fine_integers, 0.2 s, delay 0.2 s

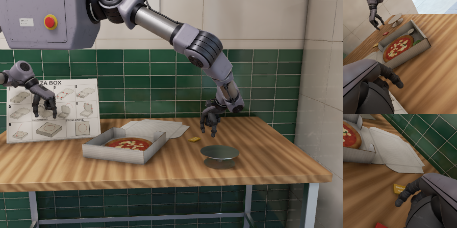R 304 -515 84, -1 1 -100, 79 61 0, 33, tips 15 14 124, 23 79 126, 5 44 74, -11 40 66, -27 37 59. L 225 211 133, 0 0 -100, -14 99 0, 49, tips 14 -3 124, 24 -90 126, 5 -43 74, -11 -40 66, -27 -38 59. Base. Camera -1065 -681 506, 94 23 -24, 24 -97 0
30401,-51486,8430,-13785,-28109,-93,3274,1513,1369,12442,2340,7911,12554,500,4374,7411,-1127,3968,6578,-2697,3729,5950,22507,21074,13310,-2196,31294,-13,4862,1442,-300,12448,2440,-8976,12553,500,-4347,7404,-1130,-4001,6582,-2706,-3767,5945,0,0,0

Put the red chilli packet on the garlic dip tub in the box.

31544,-53344,8281,-14628,-27713,-53,3306,1519,1341,12443,2322,7931,12555,500,4378,7417,-1147,3966,6588,-2699,3728,5958,22486,21089,13306,-2193,31301,-12,4836,1470,-393,12393,2416,-8988,12528,500,-4345,7451,-1132,-3926,6624,-2695,-3815,5921,-1,1,0
